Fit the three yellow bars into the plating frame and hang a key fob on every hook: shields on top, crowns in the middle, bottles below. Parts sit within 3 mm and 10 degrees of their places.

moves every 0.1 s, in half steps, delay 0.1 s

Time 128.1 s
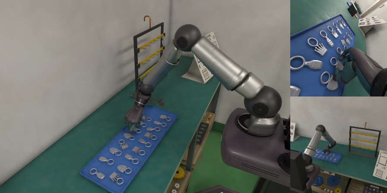C533 R483677449485599507454499411016t517525607i517568608m506544568r490541560l478540555e539555438

R538426572474562518500t501509497i502490497m500500498l500500499
R545422586470572520500t501510496i502489495r500500498l500500498
R551422598467574520500
R555422606466576521500t501512496i502488495m500501498r500501498l501501499
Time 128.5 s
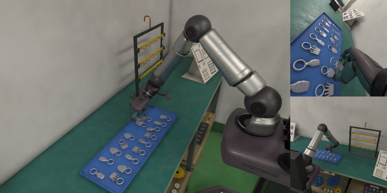C533 R488666459477597500430484431016t517525607i517568608m506544565r490542558l478541553e550547444

R557424613466576521500
R559424619466574521500e581476535
R562426622464572523500
R564426626466570524500m500500499l500500499
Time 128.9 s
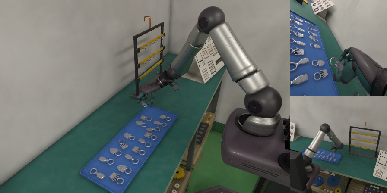C533 R496653477465593494411465471017t517525607i517567608m506545564r490543557l479542552e563542450

R564428626466568524500
R563428627466566524500
R562430629466564524500
R562430632466564527500
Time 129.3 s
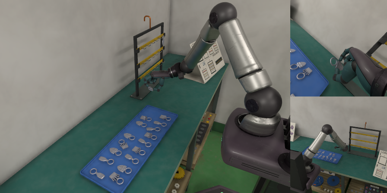C533 R506641498450586493414451515017t517525607i517567608m506545563r490543556l478542551e574539454

R561432631465562529500
R561434631465562529500
R561434631464560530500
R559434629464562533500
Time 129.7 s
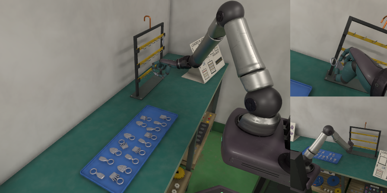C533 R515630520435576496434446553017t517525607i517567608m506545563r490543556l478542551e582539456

R556436630463562535500
R553438627462564536500
R550442625461564538500
R545444621461564541500
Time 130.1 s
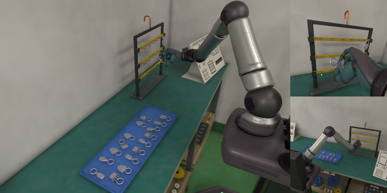C533 R524619542423563506467452581017t517525607i517567608m506545563r490543556l478542551e586539458

R540448615461564541500
R532450609463564542500
R524454600463562542500
R517462589464558540500
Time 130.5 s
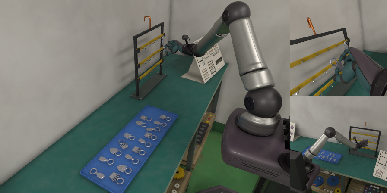C533 R530610562415547523509469595017t517525607i517567608m506545563r490543556l478542551e588540459

R506470573466552537500
R497478556474542530500
R489484540481530521500
R485490526489518511500
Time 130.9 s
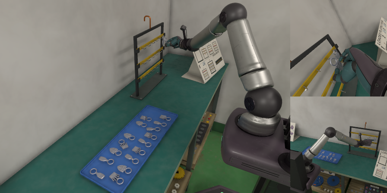C533 R533604577416535541541493591017t517525607i517567608m506545563r490543556l478542551e585541460

R489494514495510506500
hold
hold
hold
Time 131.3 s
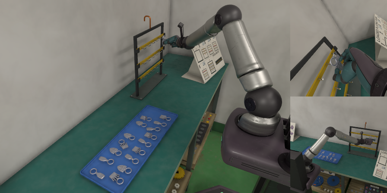C533 R531603581417532546549500587017t517525607i517567608m506545563r490543556l478542551e581543460

hold
R501498496
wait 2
Rt500512495i502488494
hold
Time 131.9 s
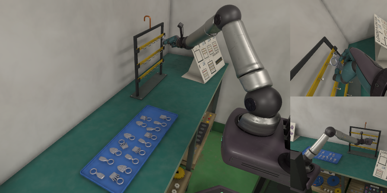C533 R531603581418532546549500587017t517525607i517567608m506545563r490543556l478542551e581543460

hold
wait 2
R501496496
R499496494
hold
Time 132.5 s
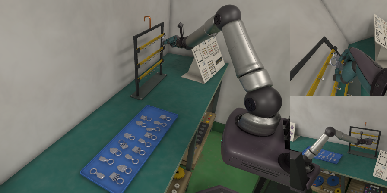C533 R531603581418532546549500587017t517525607i517567608m506545563r490543556l478542551e581543460

hold
hold
R489498504499498502500
R476498512498498503500
R471504515
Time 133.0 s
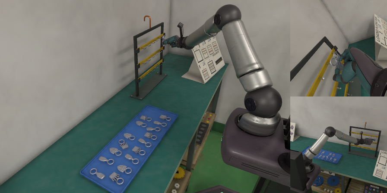C533 R530602580417532546549500587017t517525607i517567608m506545563r490543556l478542551e580543459

R469508514
R474516510499500502500
R481520508
R489522504
